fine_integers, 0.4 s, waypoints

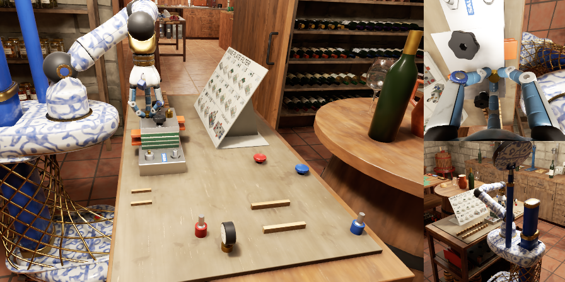R 340 -251 141, 1 1 -100, -80 59 0, 15, tips 0 -15 145, 12 8 146, -16 8 146. Base. Camera 330 -1116 479, 22 87 -45, 97 -22 4
34000,-25086,14104,-14114,27965,30,1509,0,-1465,14530,1195,788,14553,-1594,765,14592,0,0,0

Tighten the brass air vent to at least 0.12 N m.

34079,-24896,14151,-18515,25292,73,2010,0,-1764,14489,1577,913,14537,-1708,925,14627,2,44,3
